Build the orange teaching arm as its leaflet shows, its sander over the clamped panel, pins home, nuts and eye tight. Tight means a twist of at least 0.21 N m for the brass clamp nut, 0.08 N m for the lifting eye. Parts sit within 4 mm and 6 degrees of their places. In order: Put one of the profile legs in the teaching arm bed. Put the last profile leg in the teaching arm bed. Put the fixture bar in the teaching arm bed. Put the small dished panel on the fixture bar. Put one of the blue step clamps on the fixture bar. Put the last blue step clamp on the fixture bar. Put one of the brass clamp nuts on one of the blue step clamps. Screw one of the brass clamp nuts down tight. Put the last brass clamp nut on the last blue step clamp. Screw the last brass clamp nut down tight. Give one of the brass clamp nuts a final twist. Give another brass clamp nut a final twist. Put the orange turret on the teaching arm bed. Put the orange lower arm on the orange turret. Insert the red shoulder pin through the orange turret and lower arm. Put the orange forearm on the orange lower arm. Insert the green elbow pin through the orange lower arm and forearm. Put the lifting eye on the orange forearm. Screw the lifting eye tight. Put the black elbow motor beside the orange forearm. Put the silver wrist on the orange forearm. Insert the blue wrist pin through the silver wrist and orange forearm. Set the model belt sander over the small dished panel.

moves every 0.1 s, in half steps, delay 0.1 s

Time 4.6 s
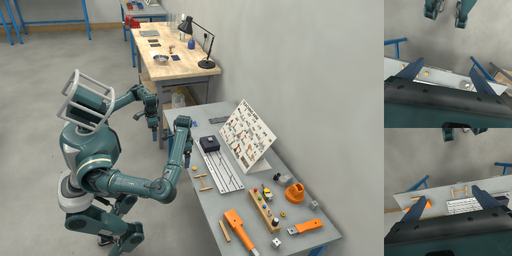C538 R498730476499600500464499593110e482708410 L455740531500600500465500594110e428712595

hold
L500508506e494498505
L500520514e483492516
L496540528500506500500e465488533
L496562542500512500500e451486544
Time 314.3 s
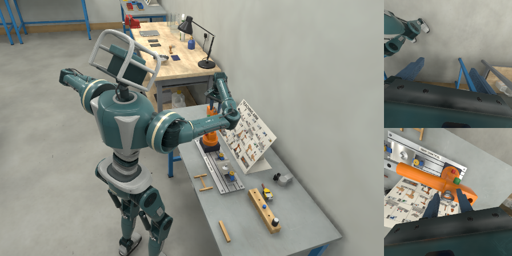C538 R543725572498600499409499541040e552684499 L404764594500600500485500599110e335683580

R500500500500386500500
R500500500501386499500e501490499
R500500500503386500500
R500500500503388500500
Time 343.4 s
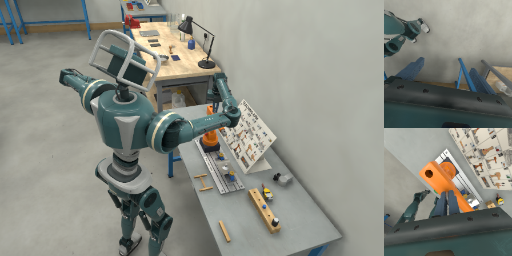C538 R543726572498600499599501485006e553680498 L404764594500600500485500599110e335683580

R500500500500578500500
R500500500500598500500e501496499
R499500499499602501500
R499500499499602501500
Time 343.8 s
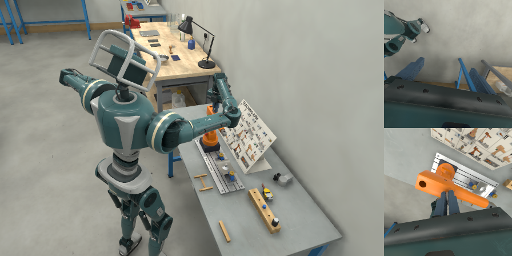C538 R543726572499600499577500436006e553680498 L404764594500600500485500599110e335683580

R499500499497602500500
R499500501497602500500
R499500501499602501500e500498500
R499500501500602500500
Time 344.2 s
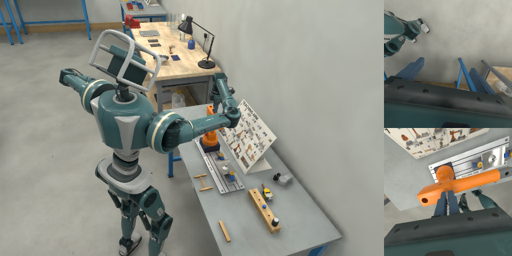C538 R543726572499600498513499401006e553681498 L404764594500600500485500599110e335683580

R499500501500598500500
R499500501499582501500
R499500501499564501500
R499500501500546500500
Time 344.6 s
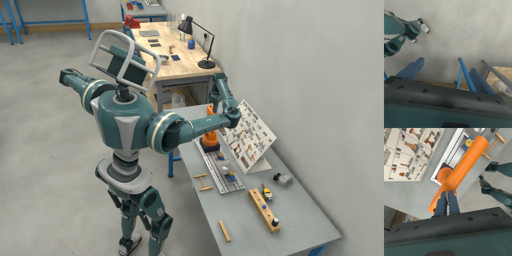C538 R543726571499600499451498413006e553681498 L404764594500600500485500599110e335683580

R499500501500534500500
hold
R498500504500506500500
hold
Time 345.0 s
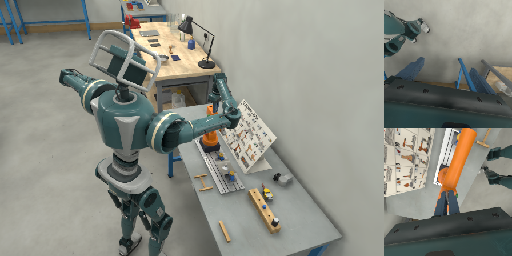C538 R543726571499600499435498424006e553682498 L404764594500600500485500599110e335683580

hold
hold
R500500503501510501506
R500500503501522501500
R500500503500528500500
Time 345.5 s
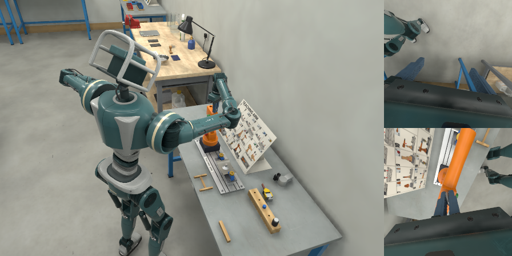C538 R543726571499600499430498428007e553682498 L404764594500600500485500599110e335683580

R498500504500528500500e500492500
R500500503500528500500
R500502503500528500500
R500502503500530500500
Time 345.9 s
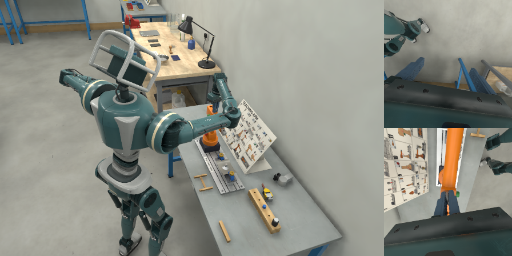C538 R543726571499600499419498442007e553681498 L404764594500600500485500599110e335684580

R500502503500528500500
R500502503500516500500
R500502503500506500500
hold
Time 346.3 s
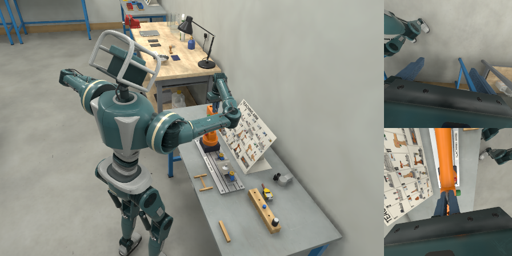C538 R543726571499600499410498457007e553681498 L404764594500600500485500599110e335684580

hold
R500502503500508500500
R500502503500516500500
R500502503499518501500
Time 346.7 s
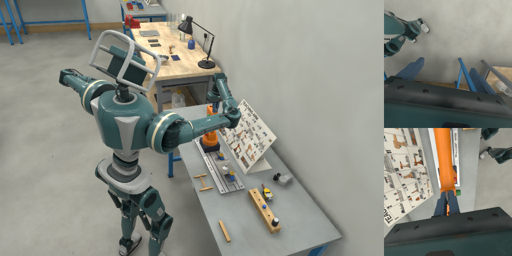C538 R543726571499600499409499459007e553681498 L404764594500600500485500599110e335684580

R500502503499518501500
hold
hold
hold
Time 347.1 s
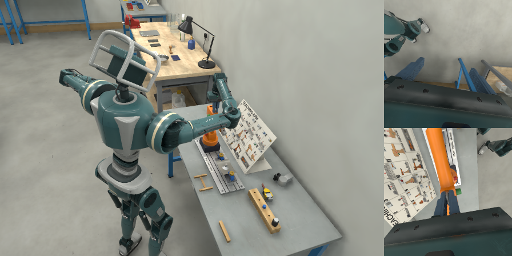C538 R543726571499600498405498470007e553682498 L404764594500600500485500599110e335684580

R500500503500510500500
R500500503500518500500
hold
hold
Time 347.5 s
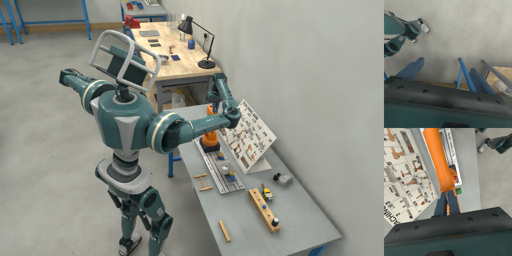C538 R543726571499600498403498476007e553682498 L404764594500600500485500599110e335684580

hold
R500500503500502500516
R500498503
R500484500500500500500
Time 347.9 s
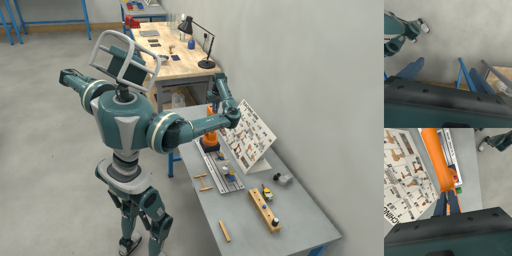C538 R543726571499600499402498478013e553682498 L404764594500600500485500599110e335684580

R500464497
R496448481
R493444460
R487456425e530468433
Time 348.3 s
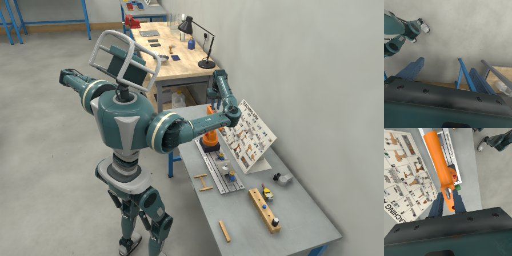C538 R543719570499600499402498478023e553679498 L404764594500600500485500599110e335684580

R478472395e538472403
R473486375e536488392
R471494370499498501500
R473498372
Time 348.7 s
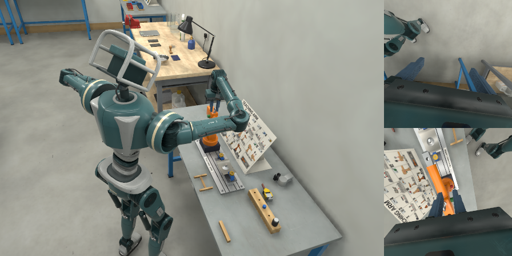C538 R539712550499600499402499478023e560674481 L404764594500600500485500599110e335683580

R473500372
R475498383
R479500399
R484500427
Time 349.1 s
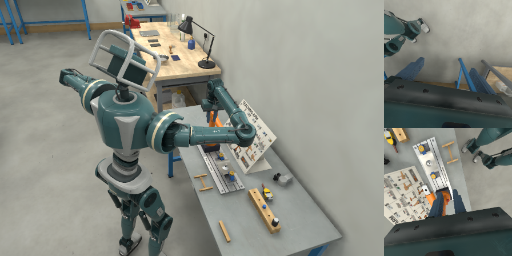C538 R533712525499600499403499477023e562676458 L404764594500600500485500599110e335683580

R489500453
R495500477
R499502493
hold
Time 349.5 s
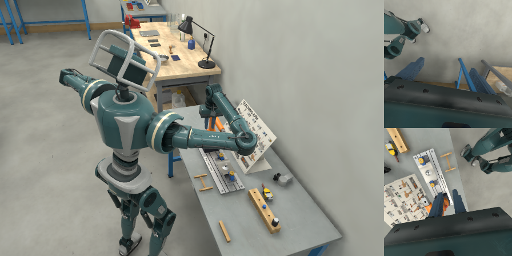C538 R531711514499600499403499477023e561676448 L404764594500600500485500599110e335683580

hold
R500500500
B500497495
B499491488
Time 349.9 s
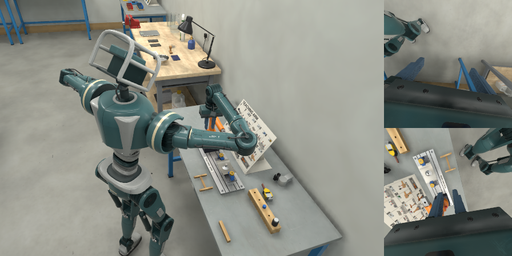C538 R531712514499600498403498477023e561676448 L404764594500600500485500599110e335683580

B498483478
B498477470
B497472463
B496468458
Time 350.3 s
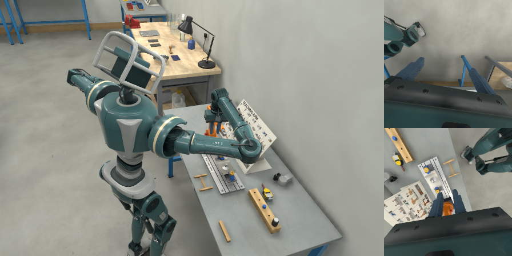C538 R538712502499600498401498484023e564676437 L417764591500600500492500600110e345683581

B496466455
B496465453
B496465453
B496466455
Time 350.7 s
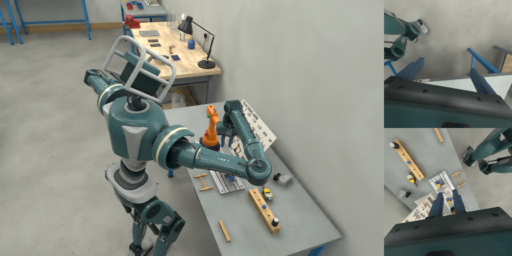C538 R550712477498600499400498497023e567676411 L442764582500600500505500600110e368683582

B496469459
B497474465
B498479472
B499485480
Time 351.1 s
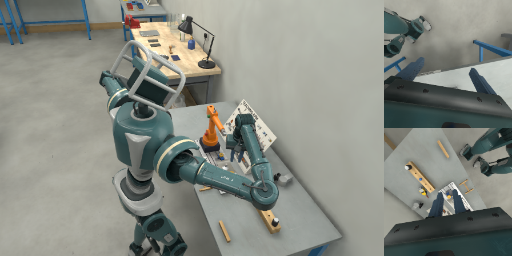C538 R558712453498600499400498510023e566676382 L464764570500600500518500598110e394683579

B499492489
hold
hold
hold
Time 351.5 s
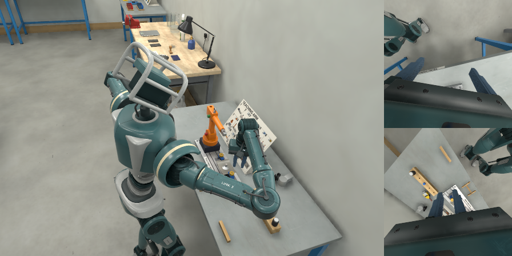C538 R559712450498600499401498512023e566676378 L467764568500600500519500598110e397683578

hold
hold
hold
hold
R510512496500500500529
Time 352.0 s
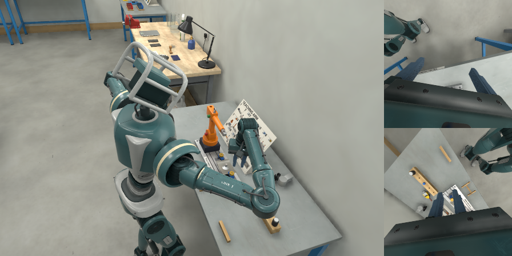C538 R559712450498600499401498512023e566676378 L467764568500600500519500598110e397683578

R523526492500504500500
R541546486500512500500
R554560482500520500500
R569576477499530499500
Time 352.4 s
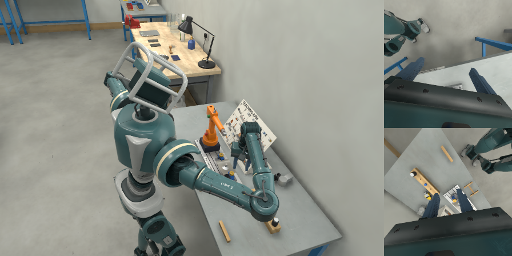C538 R564717448498600499401498515046e564678375 L467764568500600500519500598110e397683578

R577584474500536497500
R580588474500540497500
R580588474501540499500
R581590473501542499500
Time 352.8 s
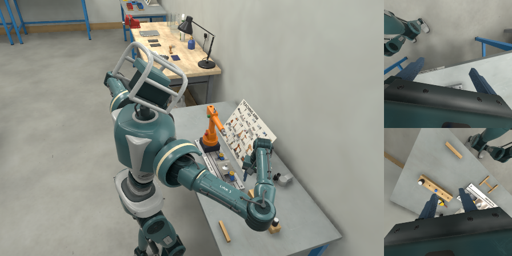C538 R579734443498600499408499539052e561683371 L467764568500600500519500598110e397683578

R583592471500542497500
R583592474500542497500
R580590477500540497500e512518522
R579590475501540499500
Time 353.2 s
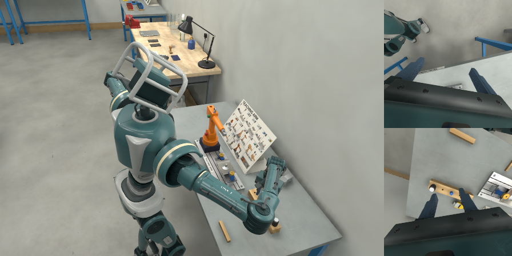C538 R598755437499600499426500567052e562688373 L467764568500600500519500598110e397683578

R574588477501538499500
R564588481500532497500
R550576486500524497500
R531556492501514499500
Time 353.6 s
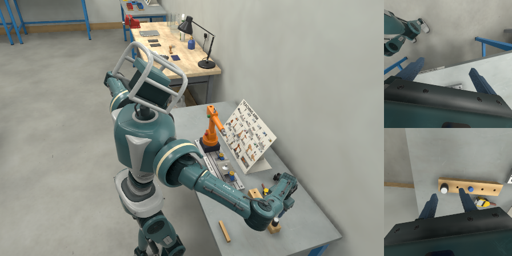C538 R611772432499600499443500582052e565693378 L467764568500600500519500598110e397683578

R517538498
R507520502
hold
hold
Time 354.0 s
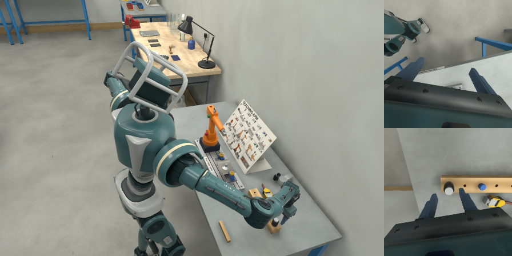C538 R615781431499600500448500586052e566697382 L467764568500600500519500598110e397683578

hold
hold
R499514501
R498528504499502499500
R498542504
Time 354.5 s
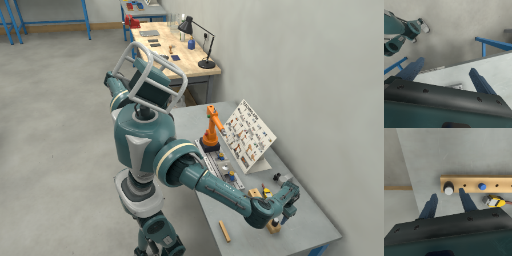C538 R615782431500600500448500586052e566697383 L467764568500600500519500598110e397683578

R500544503
R499538499
R500524500
R500512500
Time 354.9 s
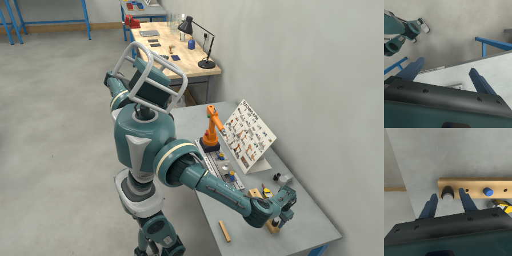C538 R615790432500600499449501586052e566701386 L467764568500600500519500598110e397683578

hold
hold
R500500500500500500460
R500500500500500500460
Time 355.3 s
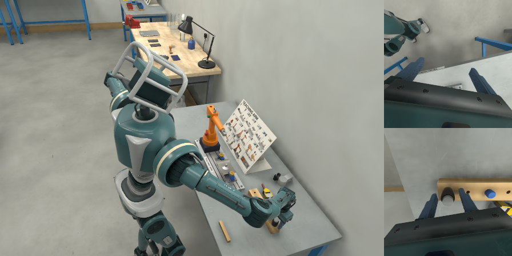C538 R615792431500600499449501586052e566702386 L467764568500600500519500598110e397683578

R500500500500500500460
R500500500500500500460
hold
hold
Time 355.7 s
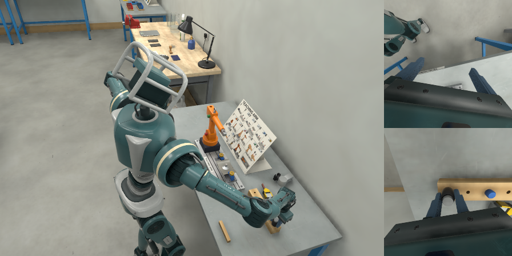C538 R615792431500600499449501586029e566702386 L467764568500600500519500598110e397683578

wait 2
R500486500
R500474500
R501464501
R500460500e502476487
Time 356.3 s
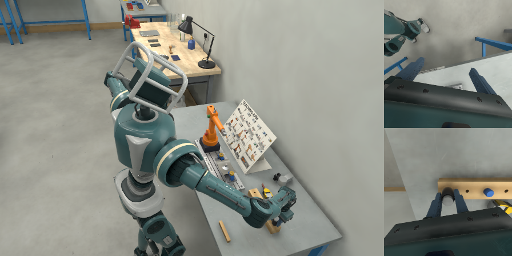C538 R615790432500600499449501586029e566701385 L467764568500600500519500598110e397683578

R500448500
R499436499
R497416500
R500402500
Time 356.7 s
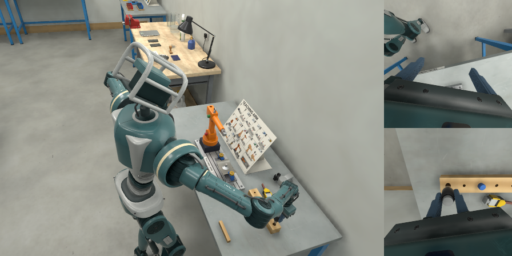C538 R615779432500600499449501586029e566696382 L467764568500600500519500598110e397684578

R500402500
R500416500
R500438500
R499460501
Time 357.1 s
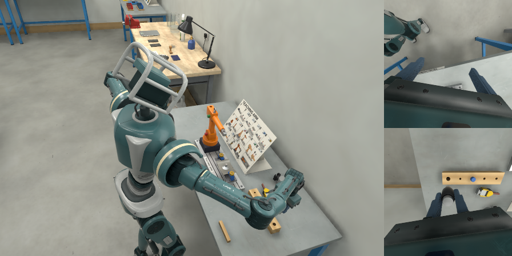C538 R615760431500600499449501586029e565690377 L467764568500600500519500598110e397684578

R500480500
R500492500
hold
hold
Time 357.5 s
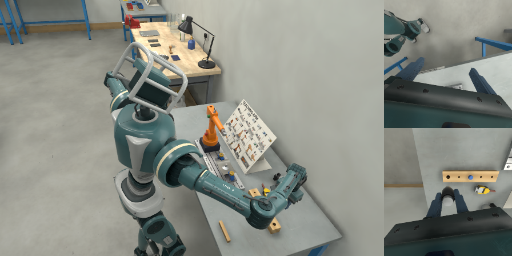C538 R615754431500600499449501586029e565688377 L467764568500600500519500598110e397684578

B500500503
B500500510
B500500522
B501500534
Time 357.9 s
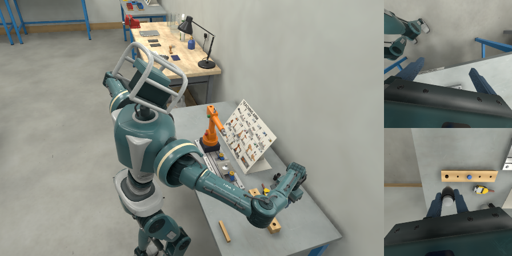C538 R615755434500600499447501585029e565688378 L465764568500600500518500598110e395684578

B501500545
B501500554
B500500563
B501500570
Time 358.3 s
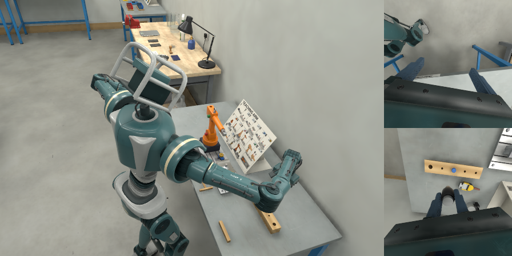C538 R617755457500600499436501577029e574688392 L449764569500600500504500600110e381684570

B501499576
B501499579
B501500581
B501500581
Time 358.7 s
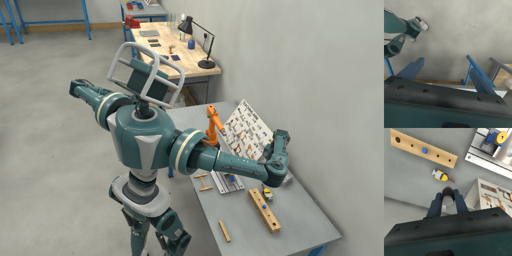C538 R613755493500600499421501561029e585688419 L425764565500600500482500598110e359683551

B501500580
B501499576
B501499571
B501500565
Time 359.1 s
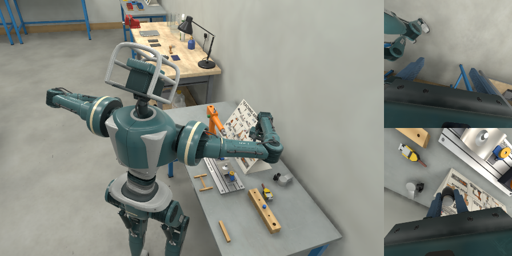C538 R599754531501600499408501539029e591688458 L399764554500600500458500591110e336683521

B501500556
B501500546
B500500536
B500500525
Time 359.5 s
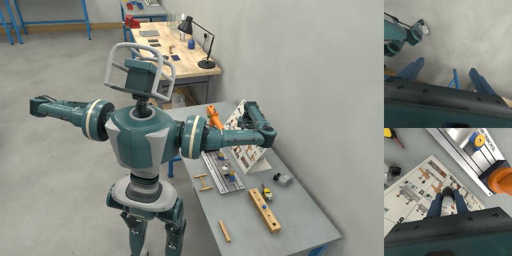C538 R588754550501600499404501527029e590688474 L386764546500600500446500584110e330683507

B500500513
hold
hold
hold
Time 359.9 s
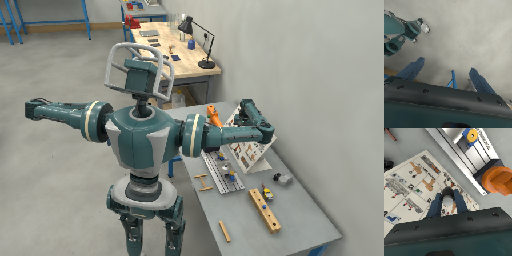C538 R585755554501600499403501523029e589688480 L383764544500600500443500582110e327683501

hold
R499496501
R491486505500498500500
R481470512500494500500
R467448523500480500500
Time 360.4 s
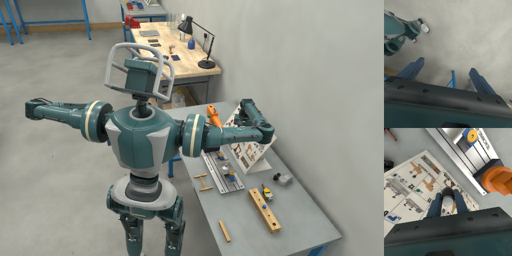C538 R584754554501600499403501523029e589688480 L383764544500600500443500582110e327684501

R455428531500466500500
R442412541500452500500
R435404545500446500500
R429402550500442500500
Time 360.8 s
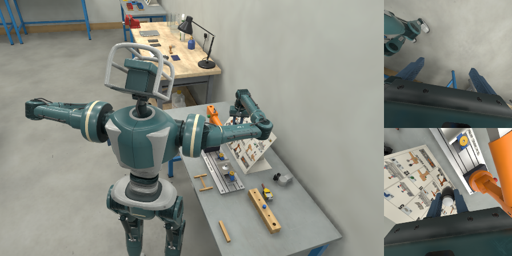C538 R575740560501600500400501501029e587686486 L383764544500600500443500582110e327684501

R428408552499442501500
R421416556500440500500e461466572
R415426558500440500500e451464574
R412446561501444501500e444472575
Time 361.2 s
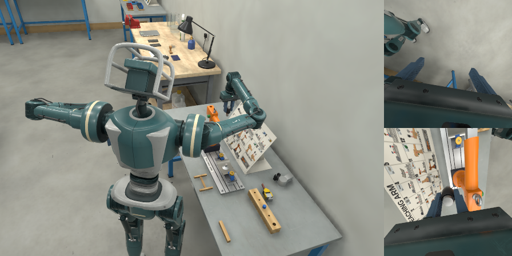C538 R560721572500600500409500459029e580680501 L383764544500600500443500582110e327683501

R410464562501448501500e438478572
R425488554500462500500
R445506541501478499500
R470516523
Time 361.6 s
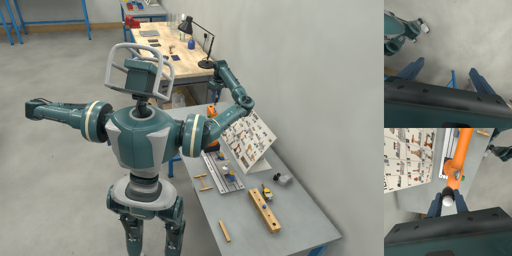C538 R542713584499600499429499429029e568675515 L383764544500600500443500582110e327684501

R488514508501498501500
R500508500
R501502499500500500500
R500500500
